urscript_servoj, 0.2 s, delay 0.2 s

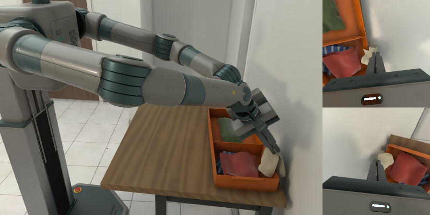R joints 88 28 -107 69 69 -39 -40, 887 -183 133, 60 17 -78, -79 -5 -61, 4. L joints 78 -6 -87 45 -132 58 153, 883 -108 135, 62 -9 -78, 78 5 62, 4. Torso joints 769. Base. Camera 615 -899 625, -12 88 -45, 99 14 -1
servoj([1.5351, 0.4860, -1.8750, 1.2116, 1.2116, -0.6809, -0.6946]) # right
rq_move(247) # right
servoj([1.3629, -0.1114, -1.5180, 0.7830, -2.3015, 1.0081, 2.6689]) # left
rq_move(248) # left
set_torso([0.769])
set_base([0.000, 0.000, 0.0000])

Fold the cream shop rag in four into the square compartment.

servoj([1.5357, 0.4854, -1.8753, 1.2128, 1.2095, -0.6824, -0.6932]) # right
rq_move(253) # right
servoj([1.3630, -0.1093, -1.5183, 0.7857, -2.3034, 1.0098, 2.6716]) # left
rq_move(252) # left
